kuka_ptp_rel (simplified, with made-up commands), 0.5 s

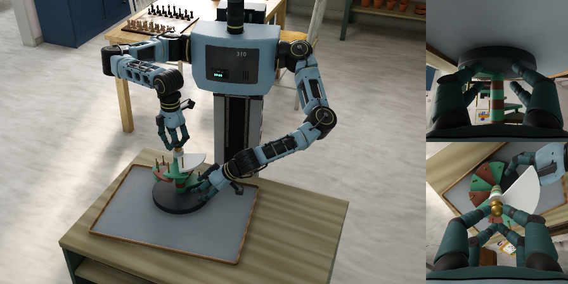R joints 101 33 -88 90 99 -97 3, 497 -121 1037, 1 1 -100, 58 81 1, 13, tips 18 -15 129, 19 14 131, -19 6 130, -19 -3 131. L joints 58 26 -72 79 100 -60 -150, 492 -37 857, -9 -70 -70, 99 -13 0, 48, tips 19 32 131, 19 -32 131, -19 -32 131, -19 32 131. Torso joints 678. Base. Camera 1602 236 1889, -79 -16 -59, -20 98 -1

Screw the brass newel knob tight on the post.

R: PTP_REL {A1 2.61, A2 2.93, A3 -2.71, A4 5.59, A5 2.10, A6 1.73, A7 59.91}
R: GRIP(0.0)
L: PTP_REL {A1 -0.03, A2 0.06, A3 -0.03, A4 0.16, A5 -0.08, A6 0.08, A7 0.09}
L: GRIP(45.1)
